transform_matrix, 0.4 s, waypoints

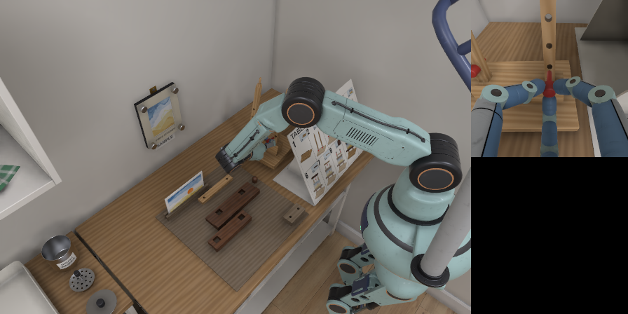R 497 -146 897, -20 -89 -41, -78 40 -48, 11, tips 0 -14 145, 12 7 145, -11 6 145. Base. Camera 185 776 1862, 30 -61 -73, -91 -42 -2
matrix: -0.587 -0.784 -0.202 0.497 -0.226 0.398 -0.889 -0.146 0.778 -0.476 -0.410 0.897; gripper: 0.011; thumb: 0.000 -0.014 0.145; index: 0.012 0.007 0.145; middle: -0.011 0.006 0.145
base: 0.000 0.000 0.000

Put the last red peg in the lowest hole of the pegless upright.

matrix: -0.568 -0.797 -0.207 0.497 -0.224 0.391 -0.893 -0.150 0.792 -0.460 -0.401 0.894; gripper: 0.000; thumb: 0.000 -0.009 0.143; index: 0.004 0.002 0.140; middle: -0.004 0.002 0.142
